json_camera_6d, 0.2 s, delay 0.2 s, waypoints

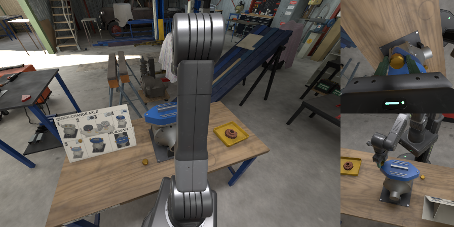R 103 -60 789, 0 75 66, 0 66 -75, 46. Camera 793, 0 -75 -67
{"arm": {"position": [0.103, -0.060, 0.789], "rotation": [1.000, 0.004, -0.002, -0.004, 0.663, -0.748], "gripper": 0.046}}

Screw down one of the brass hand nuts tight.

{"arm": {"position": [0.103, -0.059, 0.789], "rotation": [0.588, -0.539, 0.603, 0.809, 0.392, -0.438], "gripper": 0.046}}
